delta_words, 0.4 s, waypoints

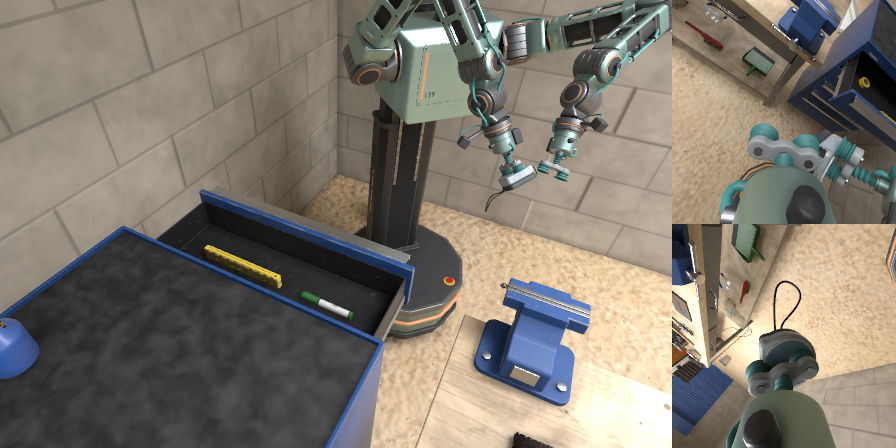R 432 587 859, 42 82 -38, -29 52 80, 0. L 512 577 831, -32 77 -56, -95 -24 22, 40. Camera 824, 0 66 75, 100 0 0

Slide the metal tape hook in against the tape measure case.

R up 1 tipaway 0 L right 2 up 10 away 8 tipaway 0
